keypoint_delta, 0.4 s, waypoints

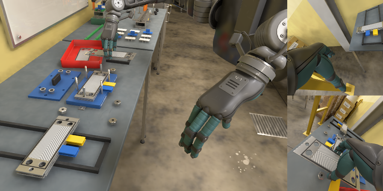R -129 419 968, 0 100 -1, -20 -1 -98, 71, tips 15 5 124, 24 91 125, 7 91 125, -10 42 56. L 146 304 325, 0 100 0, 85 0 53, 96, tips 15 12 123, 21 -106 124, 4 -106 125, -12 -107 122. Base. Camera 533, 3 56 83, 100 -5 0

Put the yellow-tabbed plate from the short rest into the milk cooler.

R483501455531499469467500533t501524498i499487500m500488499r500500500 L500500500
